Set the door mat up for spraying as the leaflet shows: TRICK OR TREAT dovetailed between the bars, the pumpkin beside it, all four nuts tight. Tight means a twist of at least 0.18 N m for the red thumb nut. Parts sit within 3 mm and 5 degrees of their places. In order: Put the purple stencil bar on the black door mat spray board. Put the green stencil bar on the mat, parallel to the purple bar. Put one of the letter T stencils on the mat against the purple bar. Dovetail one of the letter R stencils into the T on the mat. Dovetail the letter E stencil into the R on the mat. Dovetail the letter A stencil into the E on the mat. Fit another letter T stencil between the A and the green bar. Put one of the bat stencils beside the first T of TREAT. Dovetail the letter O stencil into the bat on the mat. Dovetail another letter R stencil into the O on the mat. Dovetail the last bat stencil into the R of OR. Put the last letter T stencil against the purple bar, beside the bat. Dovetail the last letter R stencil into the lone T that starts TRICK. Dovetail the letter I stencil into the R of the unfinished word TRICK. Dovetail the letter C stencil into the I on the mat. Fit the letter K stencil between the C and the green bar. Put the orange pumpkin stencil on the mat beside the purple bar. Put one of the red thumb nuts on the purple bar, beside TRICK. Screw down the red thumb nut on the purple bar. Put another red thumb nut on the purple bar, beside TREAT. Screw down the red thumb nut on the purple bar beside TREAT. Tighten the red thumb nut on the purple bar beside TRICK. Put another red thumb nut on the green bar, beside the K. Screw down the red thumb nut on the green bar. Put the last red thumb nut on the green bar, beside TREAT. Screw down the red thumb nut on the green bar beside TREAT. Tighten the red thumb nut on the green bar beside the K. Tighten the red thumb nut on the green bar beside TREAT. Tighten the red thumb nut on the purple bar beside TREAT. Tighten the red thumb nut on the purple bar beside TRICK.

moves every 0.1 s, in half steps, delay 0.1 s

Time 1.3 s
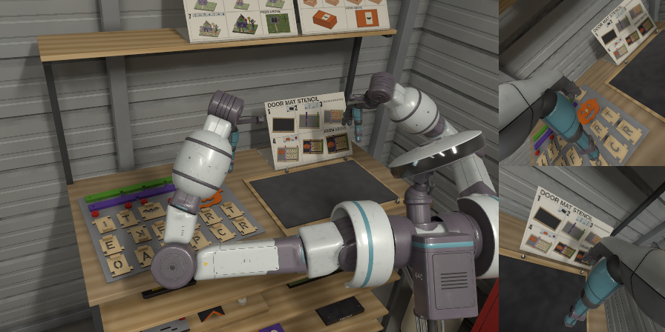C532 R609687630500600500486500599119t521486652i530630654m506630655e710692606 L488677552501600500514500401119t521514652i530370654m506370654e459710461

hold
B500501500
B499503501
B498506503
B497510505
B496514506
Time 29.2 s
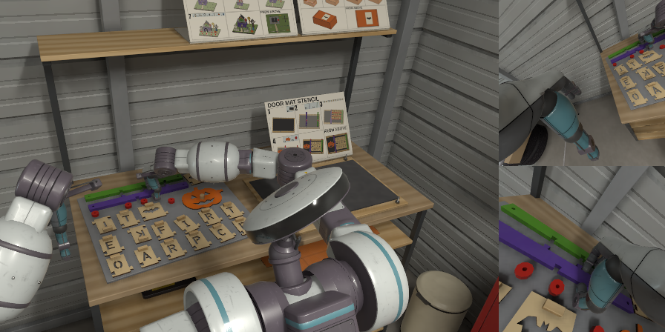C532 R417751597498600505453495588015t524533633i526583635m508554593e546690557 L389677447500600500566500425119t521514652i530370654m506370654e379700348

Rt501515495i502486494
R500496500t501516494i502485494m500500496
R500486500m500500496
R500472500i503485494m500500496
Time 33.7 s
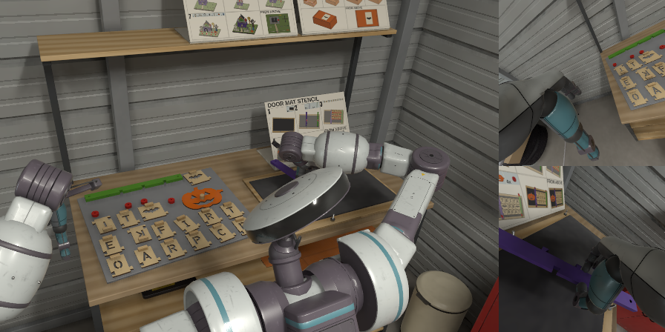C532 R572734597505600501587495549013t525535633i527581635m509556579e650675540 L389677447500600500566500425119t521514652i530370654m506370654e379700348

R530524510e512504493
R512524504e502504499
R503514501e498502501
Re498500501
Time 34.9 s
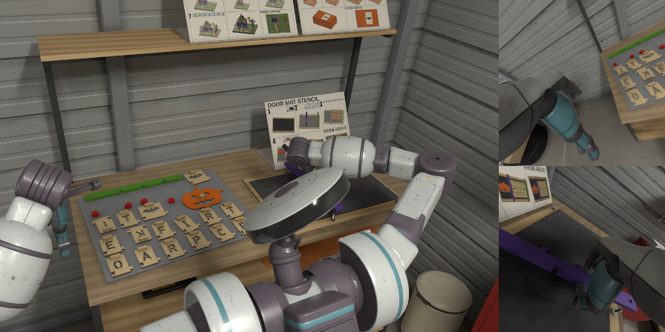C532 R578740598504600504591495540013t525535633i527581635m509556579e654676538 L389677447500600500566500425119t521514652i530370654m506370654e379700348

R493508493505500504500
R493508493505500504500
R494504494
R499500498501500502500
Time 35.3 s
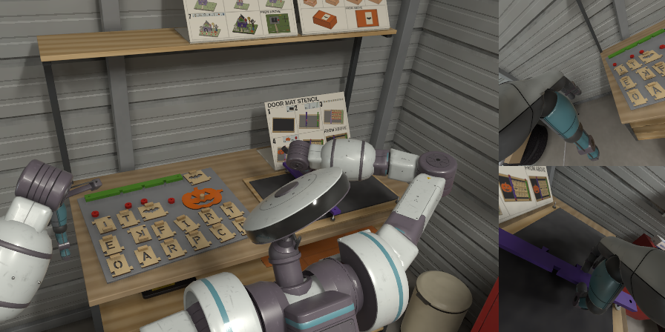C532 R576742596501600507591496540013t525535633i527581635m509556579e654677538 L389677447500600500566500425119t521514652i530370654m506370654e379700348

R500500500
hold
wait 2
Rt503516493
R500500500
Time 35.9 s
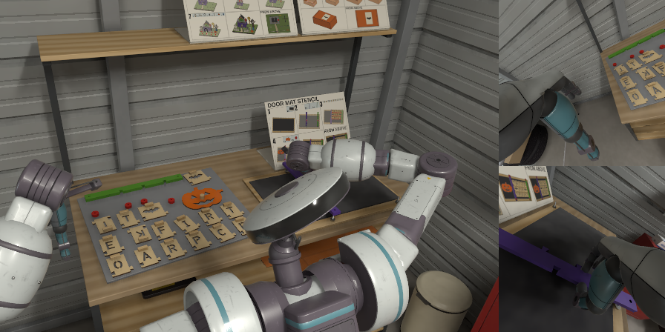C532 R576742596501600507591497540013t525535633i527581635m509556579e655677538 L389677447500600500566500425119t521514652i530370654m506370654e379700348

hold
hold
R501502502
R501504502499500503500
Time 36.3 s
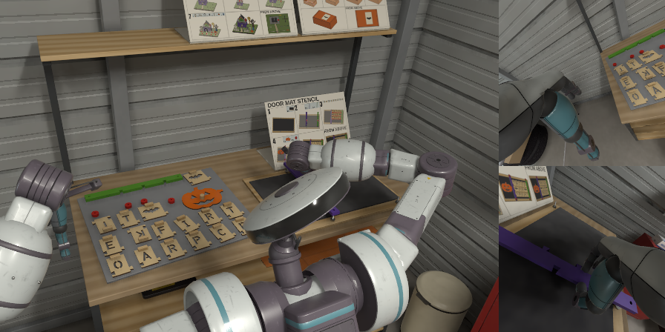C532 R576742596501600507591497540013t526535633i527581635m509556579e655677538 L389677447500600500566500425119t521514652i530370654m506370654e379700348

R500504500
R500504500
R500506500
R500508500
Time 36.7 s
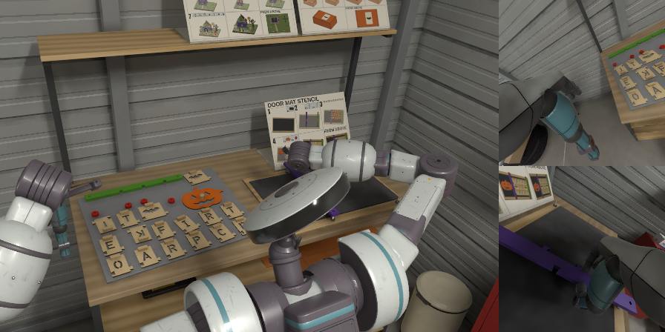C532 R576743596499600507592498540013t526535633i527581635m509556579e655678537 L389677447500600500566500425119t521514652i530370654m506370654e379700348

R500500500
hold
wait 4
R500494500
R500488500
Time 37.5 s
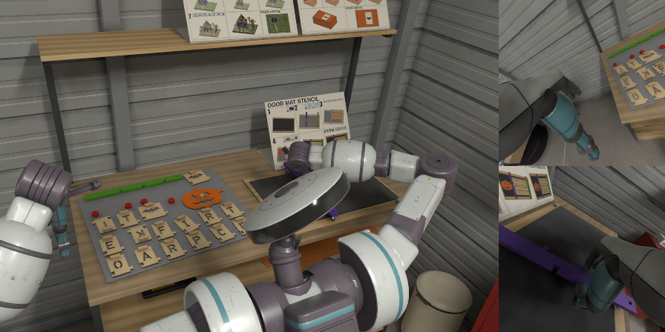C532 R576743596499600507592498540013t526535633i527581635m509556579e655678537 L389677447500600500566500425119t521514652i530370654m506370654e379700347

hold
hold
hold
R499500498501498502500
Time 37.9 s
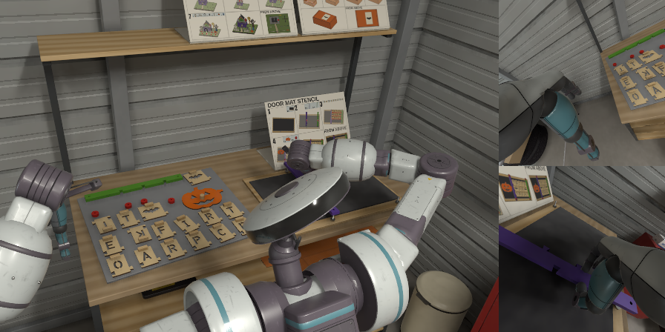C532 R576742596499600507592498540013t526535633i527581635m509556579e655678537 L389677447500600500566500425119t521514652i530370654m506370654e379700348

R499500498501496502500
R500498500501496502500
R500498500501496502500
R499500498
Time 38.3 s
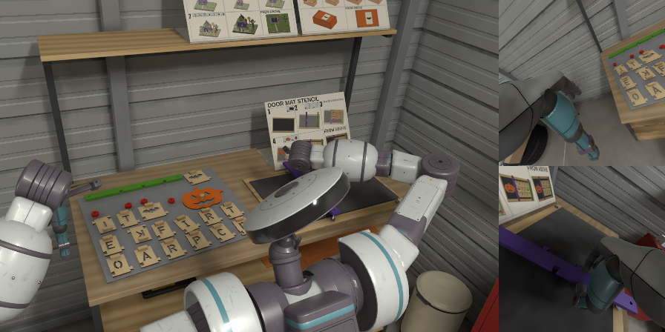C532 R576742596498600507591499542013t526535633i527581635m509556579e656678537 L389677447500600500566500425119t521514652i530370654m506370654e379700348

hold
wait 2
R502500499
R502502499
R502504499
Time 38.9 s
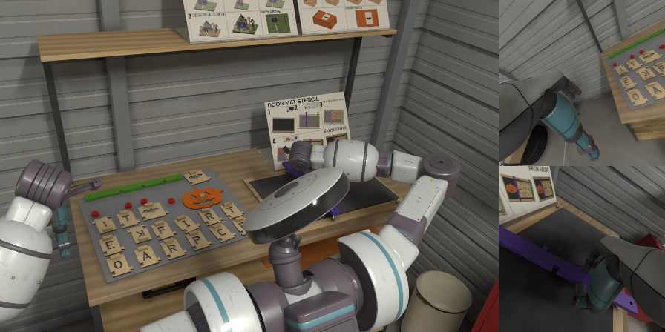C532 R576742596498600507590499543013t526535633i527581635m509556579e657678536 L389677447500600500566500425119t521514652i530370654m506370654e379700347

R500506500
R500506500
R500508500
R500510500
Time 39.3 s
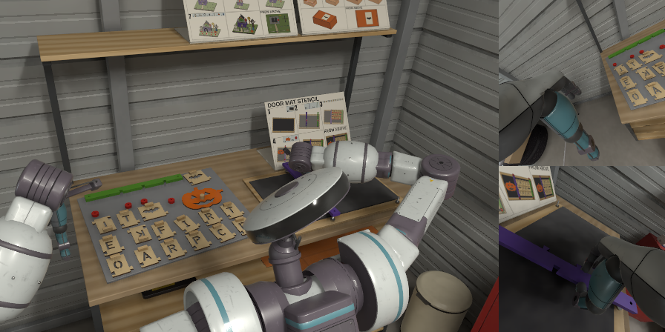C532 R576743596498600507590499543013t526535633i527581635m509556579e657679536 L389677447500600500566500425119t521514652i530370654m506370654e379700347

R500510500
R500510500
R500512500
R500512500
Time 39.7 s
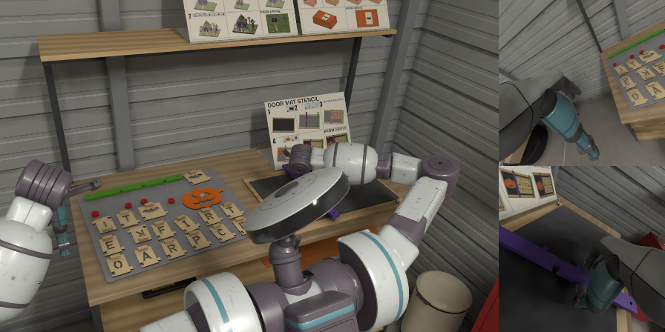C532 R576745596498600507590499543013t526535633i527581635m509556579e657680537 L389677447500600500566500425119t521514652i530370654m506370654e379700348

R502510499
R502510499
R500510500
R500510500
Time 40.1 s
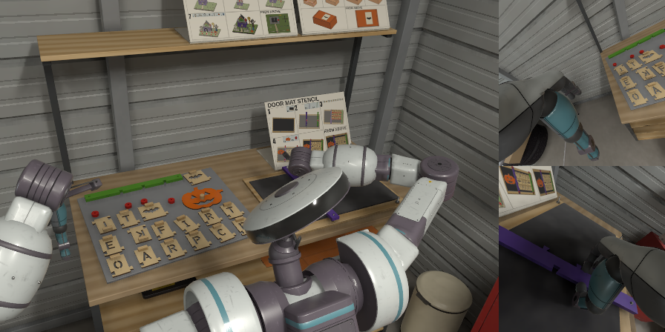C532 R577748596498600507590499543013t526535633i527581635m509556579e657681537 L389677447500600500566500425119t521514652i530370654m506370654e379700348

hold
hold
R500500500
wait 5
Rt501509496i501491497
Rt500501500i500499500
Rt500499500i500501500
hold
